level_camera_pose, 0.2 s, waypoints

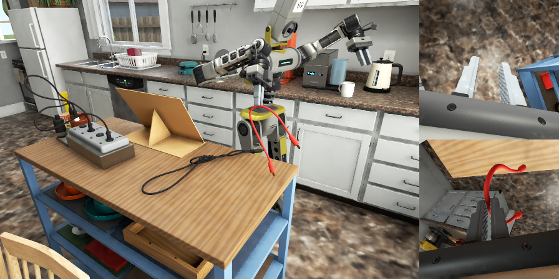R 163 286 933, -10 83 -55, 60 49 63, 6. L 723 220 1307, 23 83 -51, -91 0 -41, 29. Base. Camera 1471, -1 41 91, 100 3 0
R541571483490583445560549563006 L681555577523583449409500459029 B500500500

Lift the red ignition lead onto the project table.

R541571483490583445560549563000
